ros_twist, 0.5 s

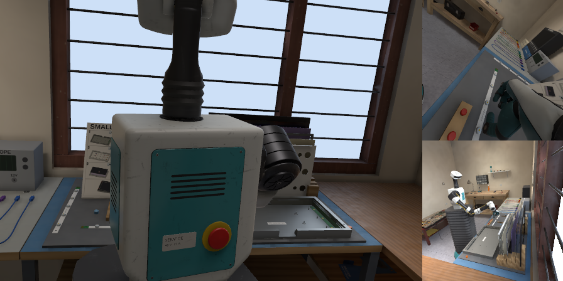R 551 -104 881, -1 3 -100, 30 95 3, 14, tips 17 26 106, 17 66 108, 6 43 75, -10 40 66, -21 39 60. Base. Camera -534 182 1433, 89 -39 -25, -38 -92 8

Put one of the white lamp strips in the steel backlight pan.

twist: {linear: {x: 0.027, y: 0.044, z: -0.070}, angular: {x: -0.04, y: 0.00, z: 0.12}}
gripper: {position: 0.013}
thumb: {thumb_x: 0.000, thumb_y: 0.001, thumb_z: 0.000}
index: {index_x: 0.000, index_y: 0.003, index_z: 0.001}
middle: {middle_x: 0.000, middle_y: -0.001, middle_z: 0.000}
ring: {ring_x: 0.000, ring_y: 0.000, ring_z: -0.001}
little: {little_x: 0.000, little_y: 0.002, little_z: -0.001}
cmd_vel: {linear: {x: 0.000, y: 0.000}, angular: {z: 0.000}}
